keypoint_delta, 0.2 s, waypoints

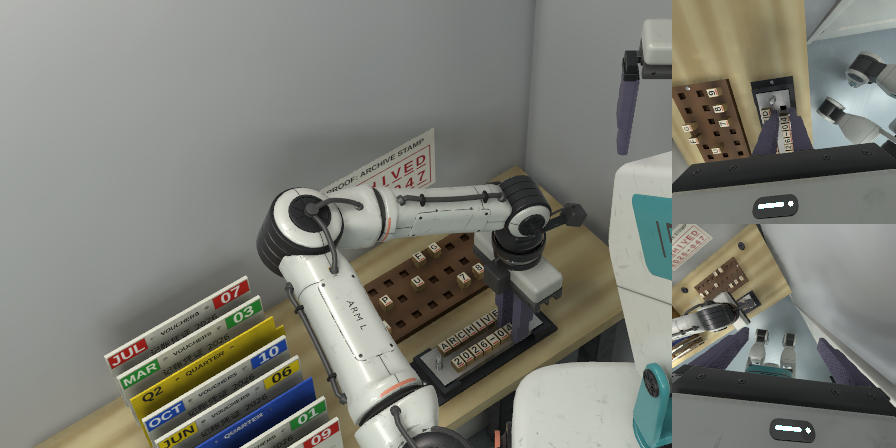R 322 961 902, 0 100 0, 100 0 -10, 128. L 139 1331 912, 0 100 0, 56 0 -83, 20. Camera 2149, -7 76 64, 100 9 0

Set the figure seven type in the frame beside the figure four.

R501500500 L499481502502501500502501500
